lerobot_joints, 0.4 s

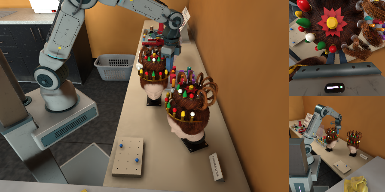R joints 54 28 21 91 -11 63 -134, 479 -327 237, 0 0 -100, 97 25 0, 14. Torso joints 517. Base. Camera -175 -779 674, 57 55 -61, 68 -74 -2
{"j1.pos": 53.5, "j2.pos": 28.1, "j3.pos": 21.4, "j4.pos": 91.2, "j5.pos": -11.0, "j6.pos": 62.7, "j7.pos": -133.7, "grip.pos": 13, "t1.pos": 517.4, "forward.pos": 0.0, "left.pos": 0.0, "turn_left.pos": 0.0}

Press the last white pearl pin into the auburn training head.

{"j1.pos": 53.4, "j2.pos": 28.0, "j3.pos": 21.4, "j4.pos": 91.2, "j5.pos": -11.1, "j6.pos": 62.8, "j7.pos": -133.6, "grip.pos": 26, "t1.pos": 517.4, "forward.pos": 0.0, "left.pos": 0.0, "turn_left.pos": 0.0}
